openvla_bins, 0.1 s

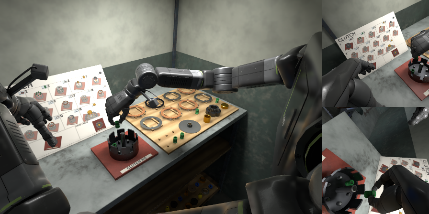R -170 57 779, -20 65 74, -86 25 -45, 4, tips 15 34 124, 16 59 125, 7 45 63, -10 43 56, -22 41 51. L -296 60 532, 27 71 64, 52 46 -72, 96, tips 15 12 123, 21 -106 124, 4 -106 125, -13 -107 122, -28 -104 102. Base. Camera 1349, 2 -85 -52

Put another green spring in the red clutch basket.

128 133 131 128 127 129 0 128 128 128 128 128 128 128 128 128 128 128 128 128 128 128 128 128 128 128 128 128 255 128 128 128 128 128 128 128 128 128 128 128 128 128 128 128 128 128 128
